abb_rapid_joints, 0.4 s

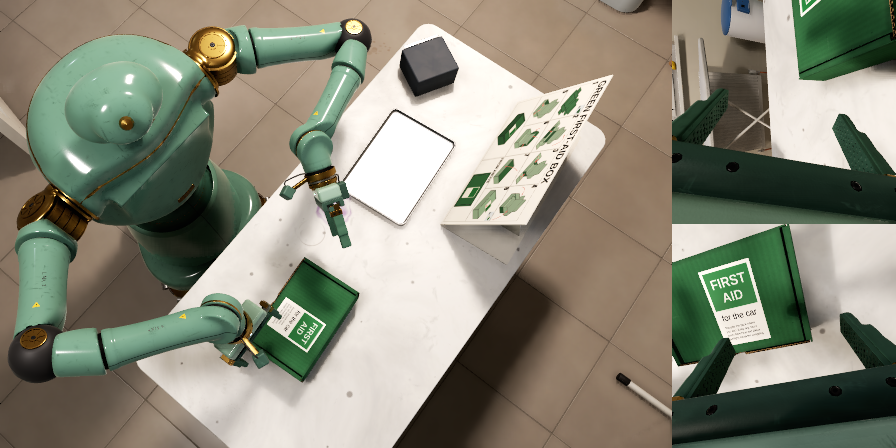R joints 140 35 -123 104 -95 74 -143, 580 -164 893, 21 8 -97, 6 -100 -7, 110. L joints 97 55 -81 131 55 -63 -14, 579 116 917, 73 -46 -51, -44 25 -86, 110. Torso joints 163. Base. Camera 794 -154 2093, -19 23 -95, 79 62 -1
T_ROB_R: MoveAbsJ [140.4,34.9,-123.0,103.8,-95.3,73.5,-142.8], vmax, fine, tool0;
T_ROB_R: g_MoveTo 110.0;
T_ROB_L: MoveAbsJ [97.0,55.5,-81.2,131.5,55.4,-63.2,-13.8], vmax, fine, tool0;
T_ROB_L: g_MoveTo 109.6;
Set_torso [162.7];
Set_base [0.0,0.0,0.0];

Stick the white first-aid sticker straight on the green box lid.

T_ROB_R: MoveAbsJ [144.9,53.6,-124.7,108.1,-97.9,71.7,-153.3], vmax, fine, tool0;
T_ROB_L: MoveAbsJ [97.0,55.4,-81.2,131.5,55.5,-63.3,-13.8], vmax, fine, tool0;
T_ROB_L: g_MoveTo 110.0;
Set_base [0.0,0.1,0.0];
